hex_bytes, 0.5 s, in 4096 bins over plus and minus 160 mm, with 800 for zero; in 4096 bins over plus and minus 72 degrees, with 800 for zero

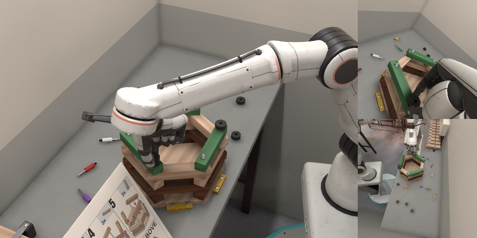R -63 788 775, 0 100 1, 28 0 96, 10, tips 21 45 176, 25 89 178, 9 64 89, -14 61 80, -31 59 72. Base. Camera 969, 0 65 76, 100 0 0

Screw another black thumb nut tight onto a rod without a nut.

8007FD80480880AA2AFFF800800800800800800800800800800800800800800800800800800
